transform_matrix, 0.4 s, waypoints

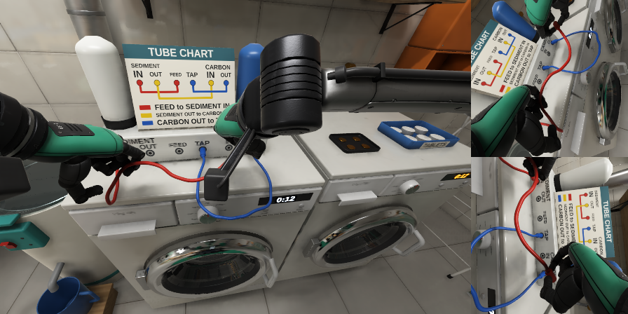R 505 -113 105, 36 -45 -82, 80 61 1, 3, tips 19 34 106, 18 58 108, 7 45 63, -11 43 56, -22 42 51. L 467 132 77, 12 12 -99, -71 70 0, 20, tips 17 -24 107, 16 -75 107, 6 -43 75, -10 -41 65, -22 -40 59. Base. Camera 219 -19 320, 76 -19 -62, -20 -98 6
right matrix: -0.490 0.796 0.356 0.505 0.654 0.605 -0.454 -0.113 -0.577 0.011 -0.817 0.105; gripper: 0.003; thumb: 0.019 0.034 0.106; index: 0.018 0.058 0.108; middle: 0.007 0.045 0.063; ring: -0.011 0.043 0.056; little: -0.022 0.042 0.051
left matrix: -0.689 -0.715 0.118 0.467 -0.704 0.699 0.121 0.132 -0.169 0.001 -0.986 0.077; gripper: 0.020; thumb: 0.017 -0.024 0.107; index: 0.016 -0.075 0.107; middle: 0.006 -0.043 0.075; ring: -0.010 -0.041 0.065; little: -0.022 -0.040 0.059
base: 0.000 0.000 0.000

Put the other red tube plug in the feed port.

right matrix: -0.613 0.599 0.516 0.519 0.464 0.801 -0.378 -0.071 -0.639 0.008 -0.769 0.098; gripper: 0.000; thumb: 0.019 0.040 0.102; index: 0.020 0.049 0.103; ring: -0.011 0.043 0.055; little: -0.022 0.041 0.052
left matrix: -0.689 -0.715 0.117 0.469 -0.705 0.699 0.121 0.147 -0.168 0.001 -0.986 0.109; gripper: 0.018; thumb: 0.017 -0.025 0.107; index: 0.017 -0.070 0.108; middle: 0.006 -0.044 0.075; ring: -0.010 -0.040 0.066
